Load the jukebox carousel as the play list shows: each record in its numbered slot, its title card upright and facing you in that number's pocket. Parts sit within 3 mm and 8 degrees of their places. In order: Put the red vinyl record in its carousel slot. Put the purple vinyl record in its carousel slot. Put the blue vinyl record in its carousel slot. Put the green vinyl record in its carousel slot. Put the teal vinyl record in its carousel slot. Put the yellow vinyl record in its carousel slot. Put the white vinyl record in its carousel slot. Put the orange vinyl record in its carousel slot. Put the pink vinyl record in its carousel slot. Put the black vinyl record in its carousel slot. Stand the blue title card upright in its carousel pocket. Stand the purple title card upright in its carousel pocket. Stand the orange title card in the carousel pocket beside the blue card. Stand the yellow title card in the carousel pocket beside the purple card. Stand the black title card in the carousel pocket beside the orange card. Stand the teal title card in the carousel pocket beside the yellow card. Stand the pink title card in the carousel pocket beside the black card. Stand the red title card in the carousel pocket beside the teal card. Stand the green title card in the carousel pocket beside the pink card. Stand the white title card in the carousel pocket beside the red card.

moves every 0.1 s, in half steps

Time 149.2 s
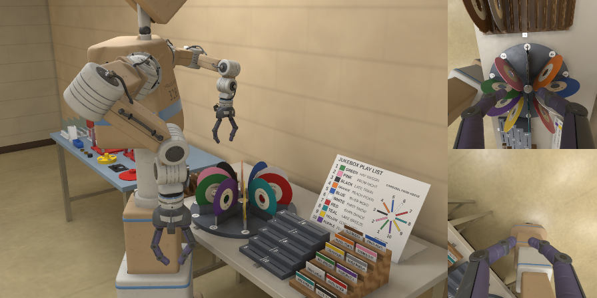C518 R470649494500600500400500495019t500482646i500517647e436541475 L501641722495600497581506559052t500534646i500466646e465557755

B501493523
B502490533
B502487542
B503484552
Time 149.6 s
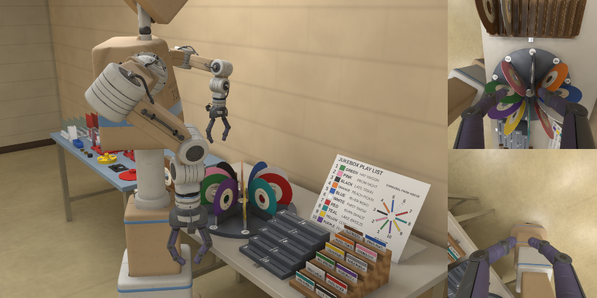C518 R481649494500600500401500486019t500482646i500517647e449541471 L492641724496600496575506566052t500534646i500466646e454557753

B503482561
B504480567
B504479572
B505477577
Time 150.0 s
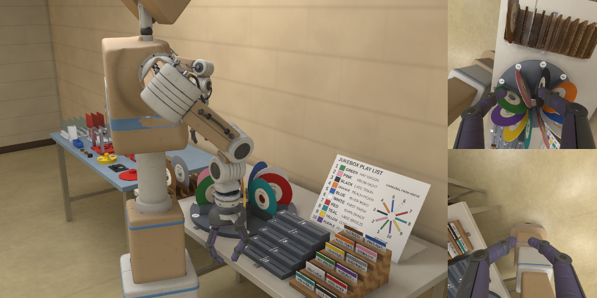C518 R506649497500600500405500468019t500482646i500517647e479541468 L473641724496600496561506579052t500534646i500466646e429557746

B505476581
B505475584
B505474585
B506474585
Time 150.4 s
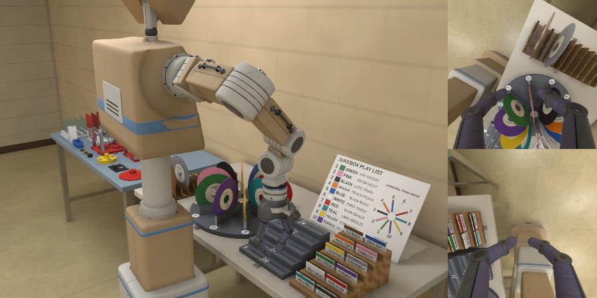C518 R535649506500600500416500446019t500482646i500517647e515541473 L449641720498600495541506591052t500534646i500466646e402557731

B506475583
B505477578
B504478575
B504479570
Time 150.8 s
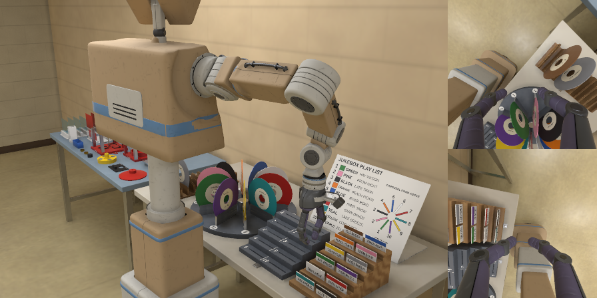C518 R561649522500600500430500428019t500482646i500517647e549541485 L428641710499600494519506598052t500534646i500466646e380557710

B504481562
B503484554
B502487545
B502489536
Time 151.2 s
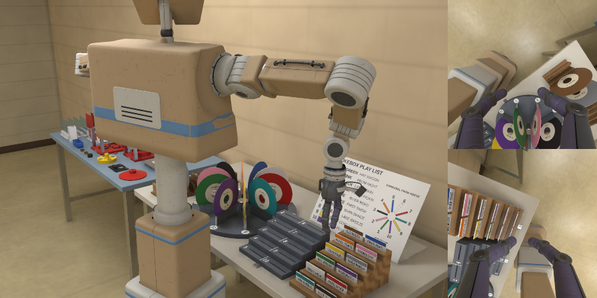C518 R576649537500600500443500418019t500482646i500517647e571541498 L415641701500600494503506600052t500534646i500466646e367557693

B501492526
B501495516
hold
hold
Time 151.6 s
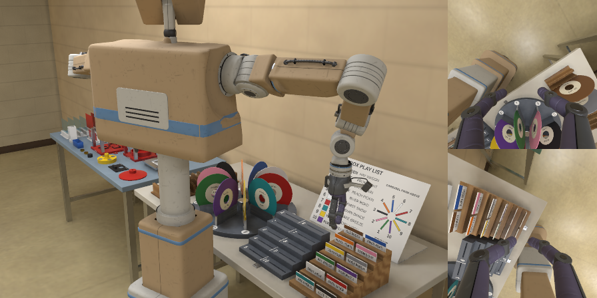C518 R581649542500600500447500415019t500482646i500517647e577541503 L411641697500600494497506600052t500534646i500466646e364557687

hold
hold
hold
R518510514500506500500
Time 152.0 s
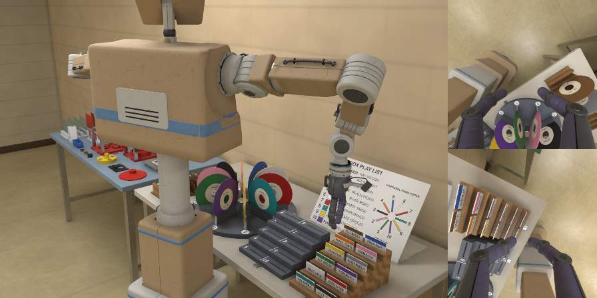C518 R580649542500600500447500415019t500482646i500517647e577541503 L411641698500600494497506600052t500534646i500466646e364557687

R539524529501510498500
R558538546503516499500
R571546555503520497500
R577550561501522496500
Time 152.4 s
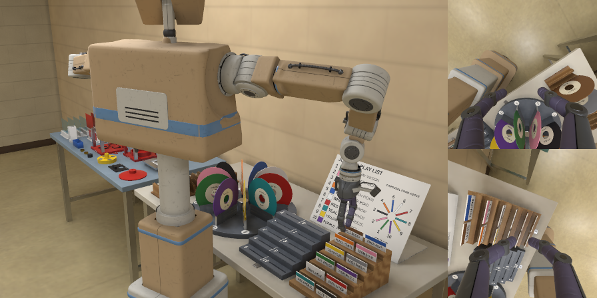C518 R592657551500600501438501421019t500482646i500517647e584549512 L411641698500600494498506600052t500534646i500466646e364557687

R575548560501520496500
R575548560503520497500
R577548561503522497500
R577548561503522497500
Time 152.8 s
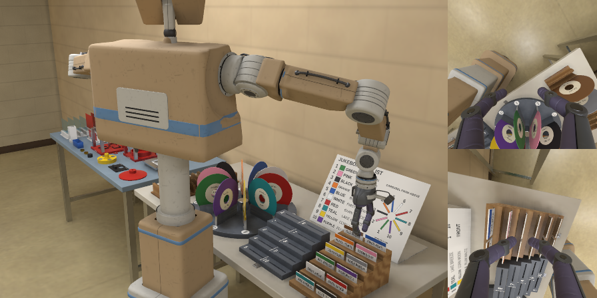C518 R608668563501600502427502431019t500482646i500517647e589560526 L411641698500600494498506600052t500534646i500466646e364557687

R573546560504520495500
R558536546502516494500
R542524533501512496500
R524512518
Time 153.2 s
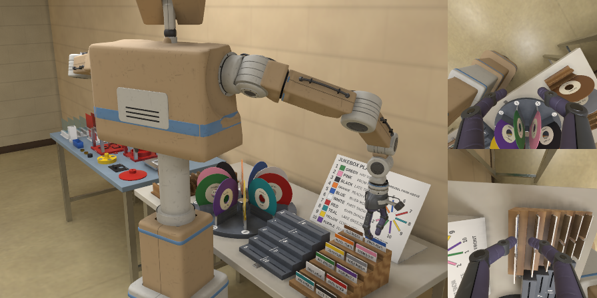C518 R621676574503600503420504441019t500482646i500517647e590569542 L411641698500600494498506600052t500534646i500466646e363556687

hold
hold
hold
hold
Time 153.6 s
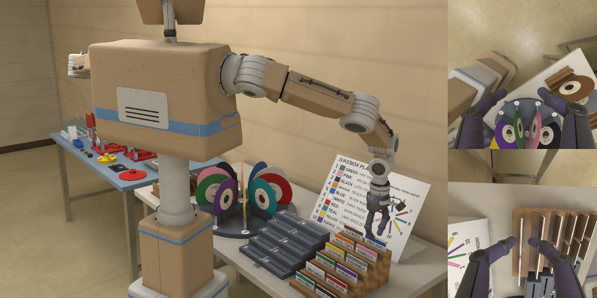C518 R622676575504600503419505441019t500482646i500517647e590570543 L411641698500600494498506600052t500534646i500466646e363556687

R498498499
R497506501t500505500i500495500
R499522502501500498500
R499530502t500505500i500495500
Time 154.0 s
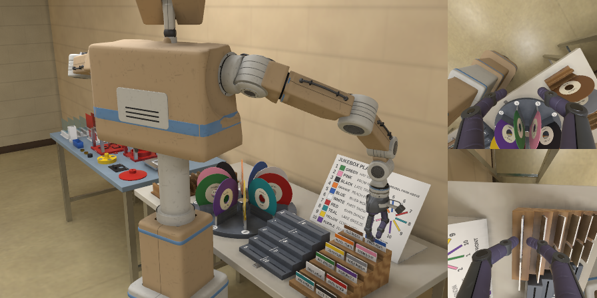C518 R622680575504600503419505441011t500486646i500514647e590571545 L411641698500600494498506600052t500534646i500466646e363556687

R497526501t500505500i500494500
R494516498t500505500i500495500
Rt500505500i500494500
Rt500505500i500494500
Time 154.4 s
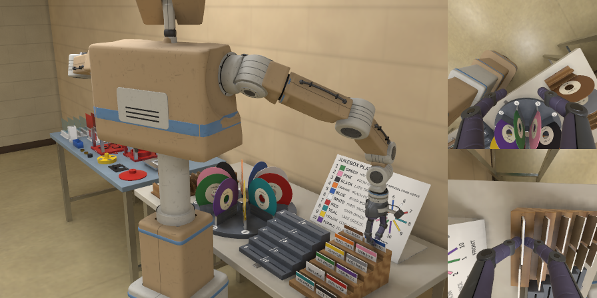C518 R622683575505600503419506441001t500491646i500509647e589574547 L411641698500600494498506600052t500534646i500466646e363556687

Rt500502499i500496498
R498498499t500505497i500491495
Rt500508495i500487493
Ri500488494
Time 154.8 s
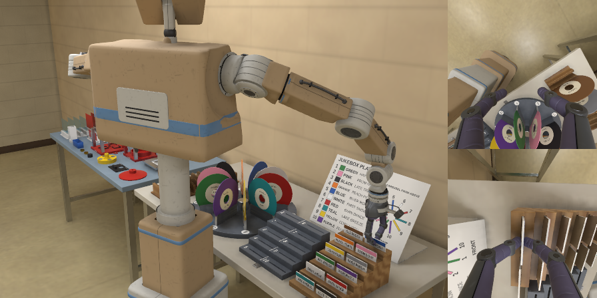C518 R622683575505600503419506441000t500492646i500507646e589574547 L411641698500600494498506600052t500534646i500466646e363556687

Rt500509496
hold
hold
R499486497
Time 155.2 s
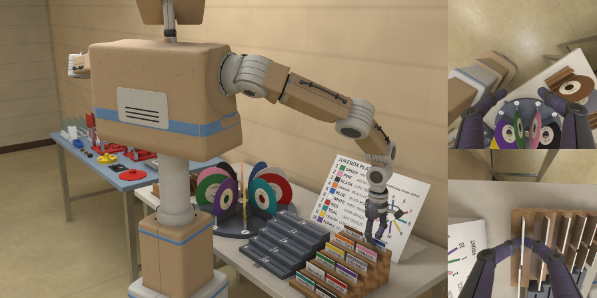C518 R622683575505600503419506441000t500493645i500507646e589574547 L411641698500600494498506600052t500534646i500466646e363556687

R497470497
R490446497
R478428497498502499500
R451426503497502501500e511448461
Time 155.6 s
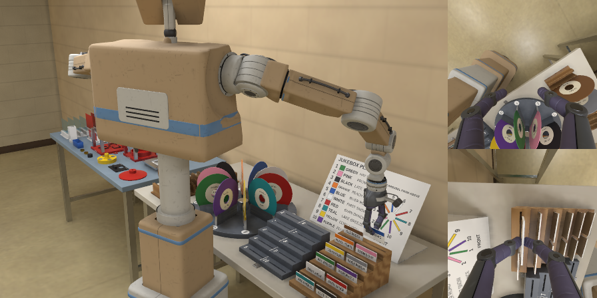C518 R619672575505600503419506442000t500493645i500507646e590568540 L411641698500600494498506600052t500534646i500466646e363556687

R423436511
R403460519499500504500
R395486527
R393510530498500506500
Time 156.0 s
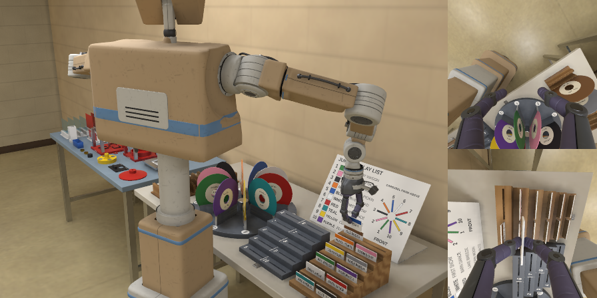C518 R599666580504600502419504442000t500493645i500507646e591562535 L411641698500600494498506600052t500534646i500466646e363556687

R395524533
R399532532499500504500
R399538532499498504500
R402542531
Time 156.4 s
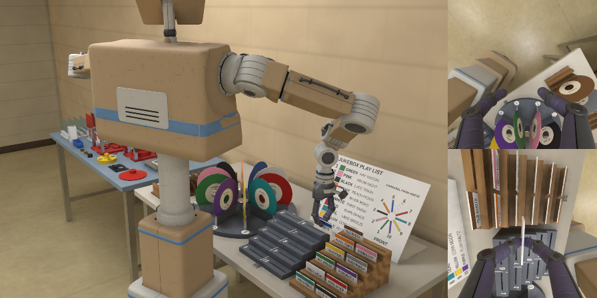C518 R579673587501600501419502441000t500493645i500507646e590570542 L411641698500600494498506600052t500534646i500466646e364556687

R402546529499500504500
R402548529
R407546528499500502500
R408546529499500502500
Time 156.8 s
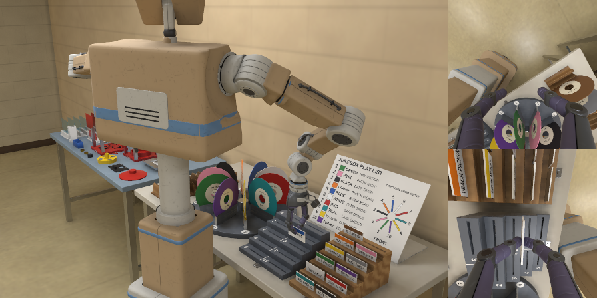C518 R559683593500600500419500442000t500493645i500507646e585582554 L411641698500600494498506600052t500534646i500466646e364556687

R406546530499500502500e457552566
R405548532499500502500
R413548535499500502500
R415554540499500504500
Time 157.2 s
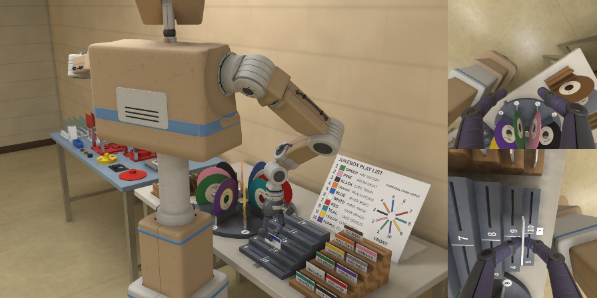C518 R540694601498600498419497442000t500493645i500507646e575593567 L411641698500600494498506600052t500534646i500466646e363556687

R423556542
R440548535499500502500
R458534526
R481516513
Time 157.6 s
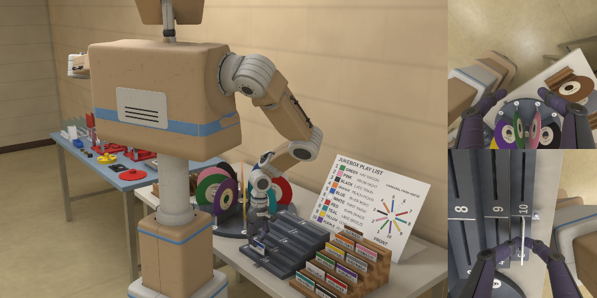C518 R528704608497600497419496442000t500493645i500507646e562600576 L411641698500600494498506600052t500534646i500466646e363556687

hold
hold
hold
R501498498
hold
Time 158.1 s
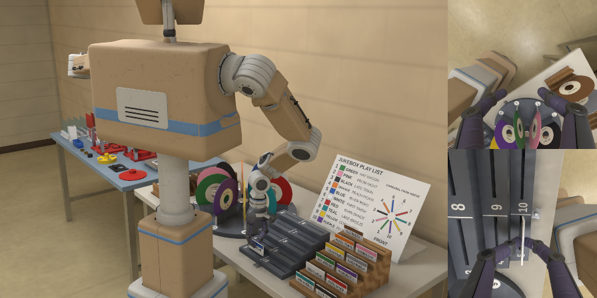C518 R528704608497600498419496442000t500493645i500507646e561601577 L411641698500600494498506600052t500534646i500466646e364556687

R500500500
R501504503500498500500
R504508501
R502510501
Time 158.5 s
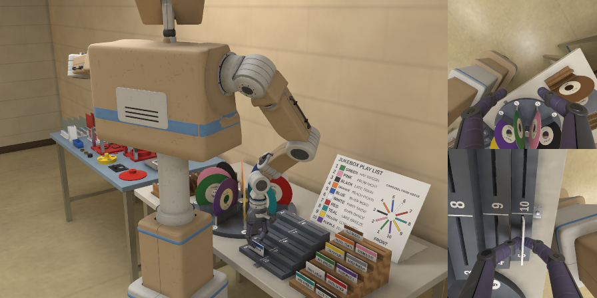C518 R529705609497600497419496441000t500493645i500507646e560601578 L411641698500600494498506600052t500534646i500466646e363556687

R501512498
R501514498
R501512498
hold
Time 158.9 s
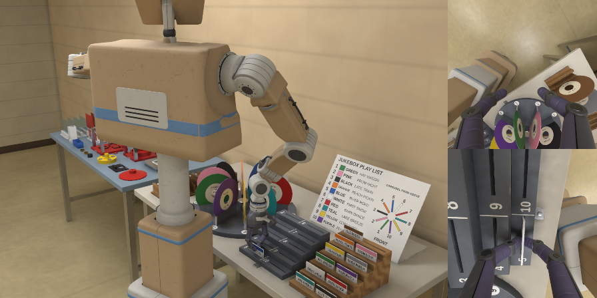C518 R529708609497600497419496441000t500493645i500507646e558602578 L411641698500600494498506600052t500534646i500466646e363556687

hold
hold
hold
R501498496
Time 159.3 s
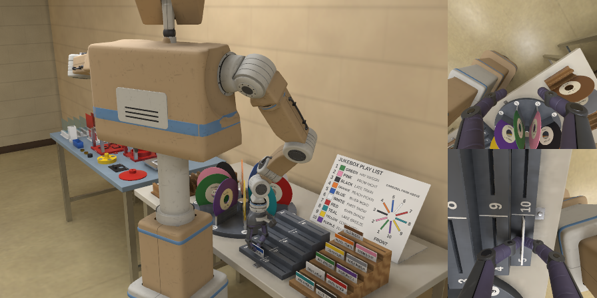C518 R529708609497600497419496441000t500493645i500507646e558602578 L411641698500600494498506600052t500534646i500466646e364556687

R502498494
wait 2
Rt500506498i500491496
Rt500502499i500497499
Rt500499500i500501500
Rt500497500i500503500
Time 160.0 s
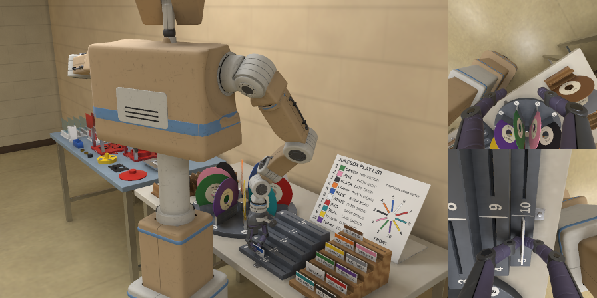C518 R529708609497600497419496441000t500492646i500508647e559602578 L411641698500600494498506600052t500534646i500466646e364556687

Rt500497500i500503500
hold
R501496498i500502500
Rt500498500
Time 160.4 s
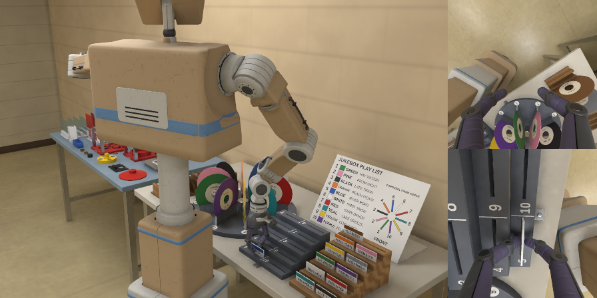C518 R529708609497600497419496441005t500489646i500511647e559602578 L411641698500600494498506600052t500534646i500466646e364556687

Rt500499500
R501496498
R501494498
R501494498
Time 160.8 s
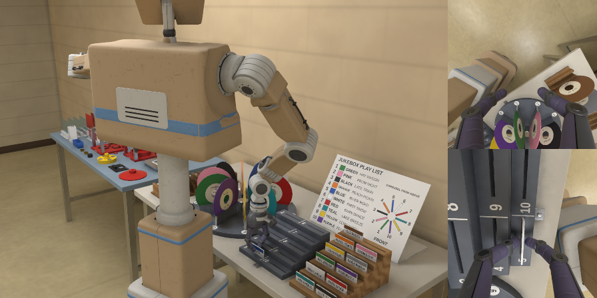C518 R529708609497600497419496441007t500489645i500512646e559602578 L411641698500600494498506600052t500534646i500466646e364556687

R501494498t500499500
hold
R501496498
hold
R501494498i500501500
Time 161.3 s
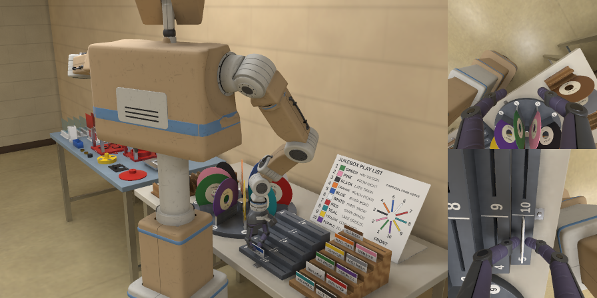C518 R529707609497600497419496441008t500488645i500512646e559602578 L411641698500600494498506600052t500534646i500466646e364556687

R501490496
R501482496
R501474498
R501470498
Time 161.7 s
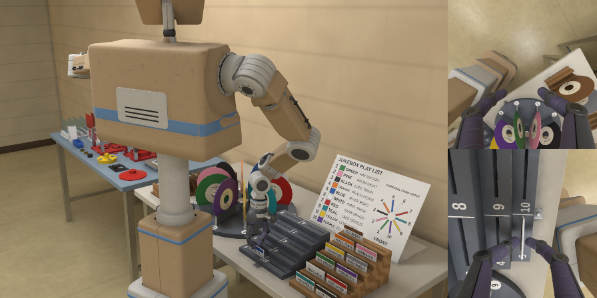C518 R529704609497600498419496441008t500488645i500513647e561601577 L411641698500600494498506600052t500534646i500466646e363556687

R499478497
hold
hold
hold
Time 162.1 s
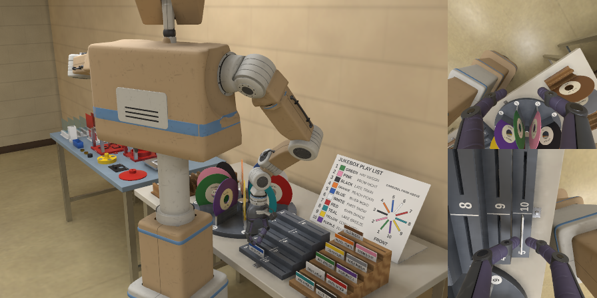C518 R529702609497600497419496441008t500488645i500513647e562600577 L411641698500600494498506600052t500534646i500466646e363556687

R518488483t500495501i500505500
R536476466
R557470447501500498500i500504500
R569470438503500497500t500498500
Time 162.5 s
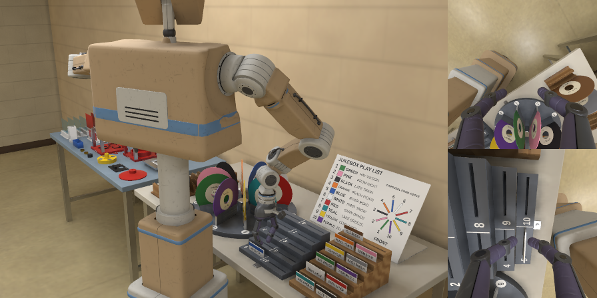C518 R537697602498600498419497441017t500483646i500517647e569597571 L411641698500600494498506600052t500534646i500466646e364556687

R574474434
R575478430501500498500
R578480429501500498500
R575480430503500497500
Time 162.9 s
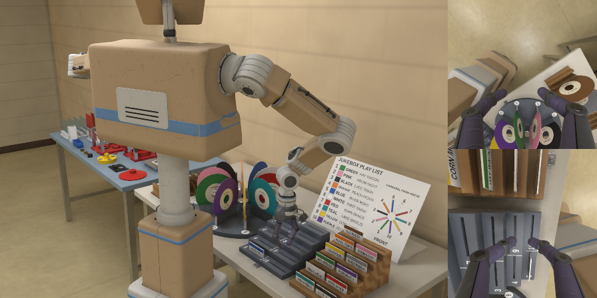C518 R553693588500600499419500441019t500482646i500517647e580589555 L411641698500600494498506600052t500534646i500466646e363556687

R575480430
R576480428503500499500e530448434
R577484431503500499500
R581488434503500497500
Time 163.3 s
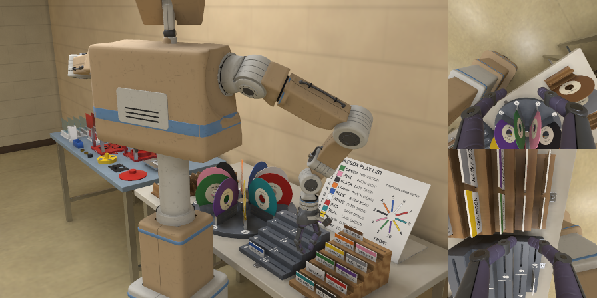C518 R569689573501600501419502441019t500482646i500517647e586579541 L411641698500600494498506600052t500534646i500466646e363557687

R582492434
R582498436501500496500
R581504440
R578510441503500497500
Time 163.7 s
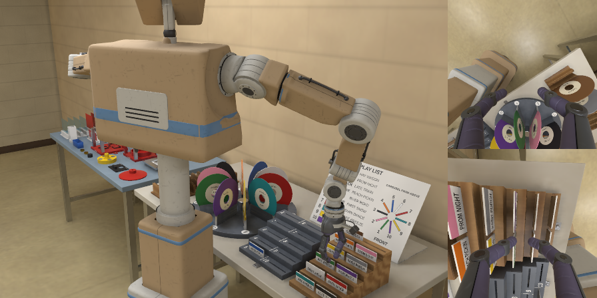C518 R587690560503600502419504441019t500482646i500517647e587572531 L411641698500600494498506600052t500534646i500466646e364557687

R564510453
R544508468
R522502484501502498500
hold
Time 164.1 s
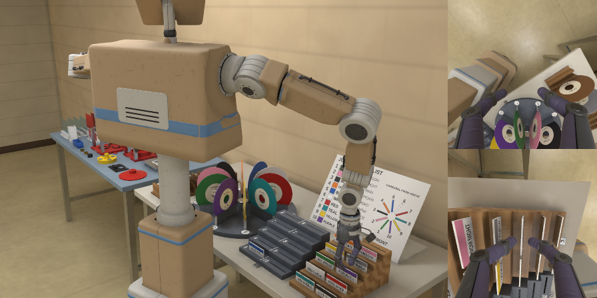C518 R595692555504600503419505441019t500482646i500517647e587571528 L411641698500600494498506600052t500534646i500466646e364557687

hold
R498498499
R498500499t500505500i500495500
R497514501
R495528503500498500500t500505500i500495500
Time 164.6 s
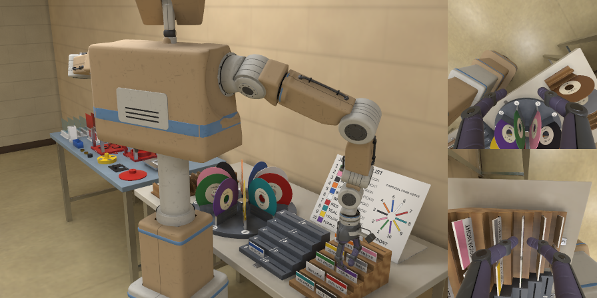C518 R595693555505600503419505442012t500486646i500514647e586572529 L411641698500600494498506600052t500534646i500466646e364557687

R495530503t500505500i500495500
R496522499t500505500i500495500
R497510497t500505500i500495500
R498502499t500505500i500495500
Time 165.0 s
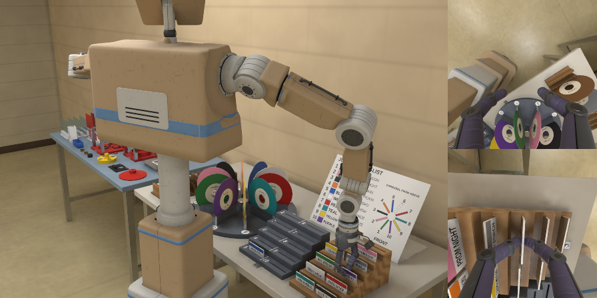C518 R595698555504600503420505441001t500491646i500509647e585576531 L411641698500600494498506600052t500534646i500466646e364557687

Rt500501499i500498499
Rt500504498i500494497
Rt500507496i500489494
R499498497t500509496i500487494
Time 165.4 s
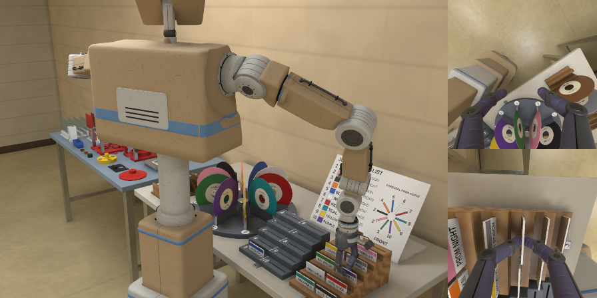C518 R595698556505600503420505441000t500492646i500508646e585576531 L411641698500600494498506600052t500534646i500466646e364557687

hold
hold
R498486499
R496472499
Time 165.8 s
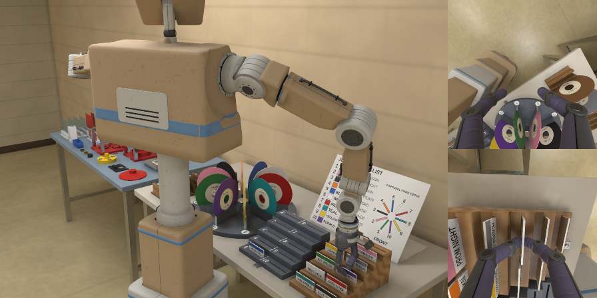C518 R595697555505600503420505441000t500493646i500507646e585576531 L411641698500600494498506600052t500534646i500466646e364557687

R489448501
R476432503499500502500
R447432514499500504500
R422450527497500503500
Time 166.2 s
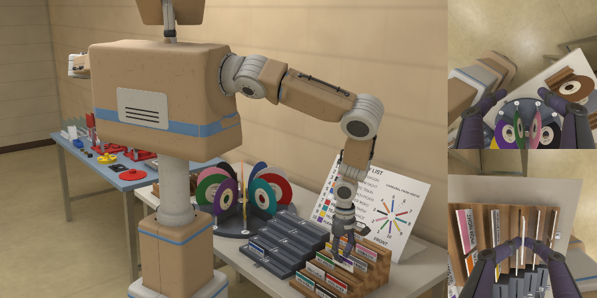C518 R589686557504600503419505441000t500493646i500507646e587567526 L411641698500600494498506600052t500534646i500466646e364557687

R405476540497500503500
R404502549496500505500e503532543
R407524554e498550563
R415536554497500503500
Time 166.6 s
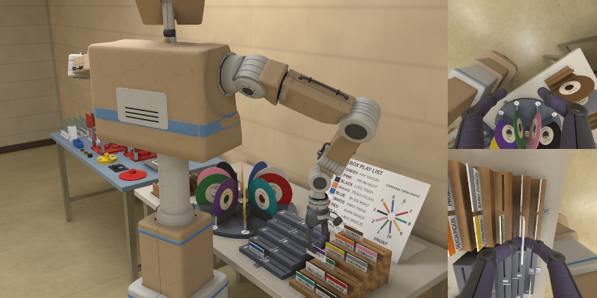C518 R570685566501600501419501441000t500493646i500507646e587573533 L411641698500600494498506600052t500534646i500466646e364557687

R415546554496500505500
R419552556
R425556555499500504500
R432554554499500504500
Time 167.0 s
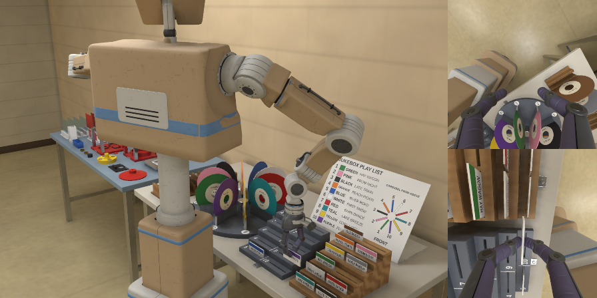C518 R554696578498600498419498441000t500493646i500507646e582587548 L411641698500600494498506600052t500534646i500466646e364556687

R445546545
R460534531499500502500
R479516514
hold
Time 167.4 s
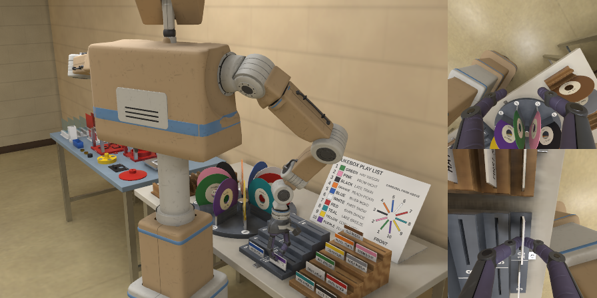C518 R545704586497600497419496441000t500493646i500507646e575595556 L411641698500600494498506600052t500534646i500466646e364556687

R501500498500500500500
hold
R501498498
hold
R502500501
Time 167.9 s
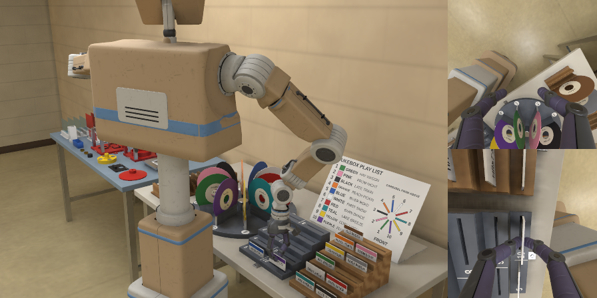C518 R545704586497600497419496441000t500493646i500507646e575595556 L411641698500600494498506600052t500534646i500466646e363556687

R503506503503500499500
R501510503
R501512498
R501514498
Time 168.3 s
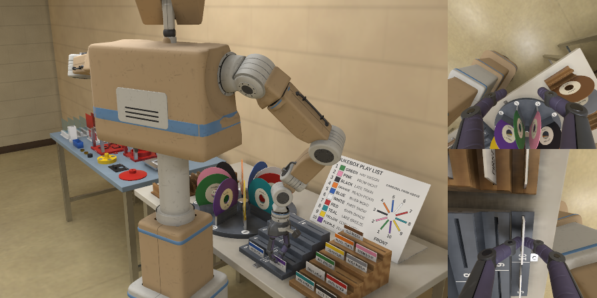C518 R545707586497600498419497441000t500493646i500507646e574596557 L411641698500600494498506600052t500534646i500466646e363556687

R501512498
R499506497
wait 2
R501498498
Rt500506497i500491496
Rt500502499i500497499
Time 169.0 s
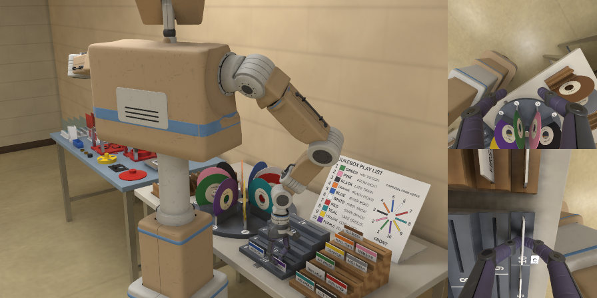C518 R545708586497600498419497441000t500493646i500508646e573597557 L411641698500600494498506600052t500534646i500466646e363556687

Rt500499500i500501500
Rt500497500i500503500
Rt500497500i500503500
hold
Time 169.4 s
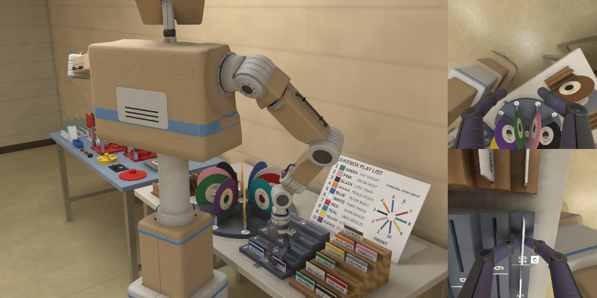C518 R545708586497600498419497441005t500489646i500511646e573597557 L411641698500600494498506600052t500534646i500466646e364556687

Rt500498500
Rt500498500i500501500
hold
R501496498
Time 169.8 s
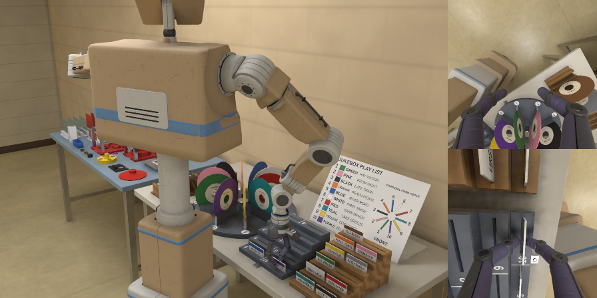C518 R545708586497600498419497441007t500488646i500512646e573597557 L411641698500600494498506600052t500534646i500466646e364556687

R501494498
Rt500499500
R501496498
R501496498
